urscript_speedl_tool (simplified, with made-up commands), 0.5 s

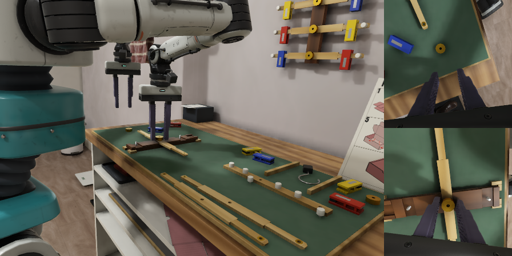R -97 234 845, 0 100 0, -93 0 -36, 33. L -267 167 1053, -1 100 0, -92 0 -38, 38. Base. Camera 279, 1 23 97, 100 -4 0

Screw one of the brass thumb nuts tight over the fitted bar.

right: speedl(in_tool([0.000, 0.000, 0.000, 0.00, 0.00, 0.03]), a=5)
right: rq_move(255)
left: speedl(in_tool([0.000, 0.000, 0.000, 0.00, 0.00, 0.00]), a=5)
left: rq_move(179)
set_base([0.000, 0.000, 0.000])
